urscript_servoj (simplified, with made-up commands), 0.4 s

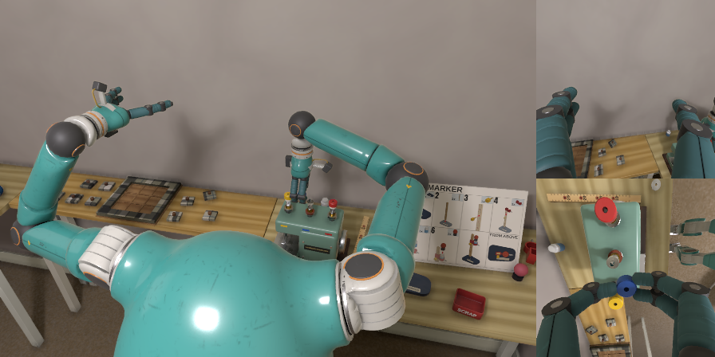R joints 104 39 -62 86 89 -100 -108, 519 -42 244, 0 -1 -100, -100 6 0, 17, tips 0 -18 129, 12 16 131, -12 16 131. L joints 37 71 52 142 -110 84 -55, 416 342 567, 98 -17 -7, -17 -99 -2, 126, tips 0 75 145, 12 -74 147, -12 -74 147. Torso joints 430. Base. Camera -401 -199 985, 78 22 -59, 24 -97 -4
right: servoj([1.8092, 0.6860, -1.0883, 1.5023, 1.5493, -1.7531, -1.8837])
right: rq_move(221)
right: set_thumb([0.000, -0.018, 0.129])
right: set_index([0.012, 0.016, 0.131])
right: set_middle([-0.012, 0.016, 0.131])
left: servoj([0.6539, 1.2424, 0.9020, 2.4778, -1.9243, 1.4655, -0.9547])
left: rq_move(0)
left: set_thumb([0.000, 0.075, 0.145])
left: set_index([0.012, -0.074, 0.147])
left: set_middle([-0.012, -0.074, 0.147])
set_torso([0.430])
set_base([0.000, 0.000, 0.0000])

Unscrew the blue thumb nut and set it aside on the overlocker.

right: servoj([1.7827, 0.6634, -1.1275, 1.5378, 1.5254, -1.7031, -1.8367])
right: rq_move(251)
right: set_thumb([0.000, -0.014, 0.128])
right: set_index([0.012, 0.011, 0.128])
right: set_middle([-0.012, 0.011, 0.128])
left: servoj([0.6569, 1.2462, 0.9043, 2.4763, -1.9216, 1.4663, -0.9534])
